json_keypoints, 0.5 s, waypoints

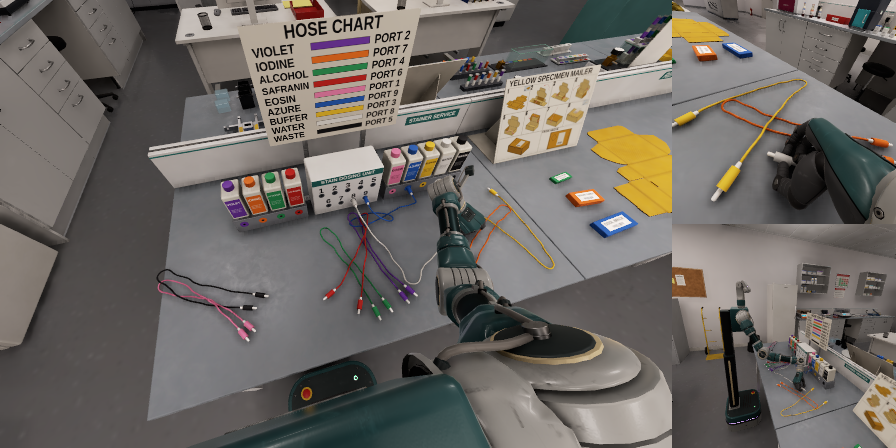R 460 -587 815, 25 -39 -89, -85 -52 -1, 1, tips 18 35 105, 19 58 106, 6 43 71, -10 40 63, -21 39 57. Base. Head -15 56. Camera 121 -23 1512, 54 -14 -83, -26 -97 0
{"arm": {"points": [430.1, -540.3, 921.6, 469.1, -581.3, 815.3, 451.2, -592.1, 815.0], "thumb": [18.0, 34.6, 104.9], "index": [19.2, 57.6, 106.4], "middle": [6.4, 43.5, 71.3], "ring": [-9.7, 40.0, 63.3], "little": [-20.8, 38.9, 56.8]}, "base": [0.0, 0.0, 0.000], "head": [-0.262, 0.978]}

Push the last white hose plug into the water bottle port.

{"arm": {"points": [430.4, -539.8, 954.8, 468.9, -580.8, 848.3, 451.8, -591.2, 848.0], "thumb": [18.5, 42.5, 101.9], "index": [20.0, 49.6, 102.9], "middle": [6.4, 43.5, 65.4], "ring": [-9.6, 40.0, 58.4], "little": [-20.6, 39.7, 52.4]}, "base": [0.1, 0.0, 0.000]}
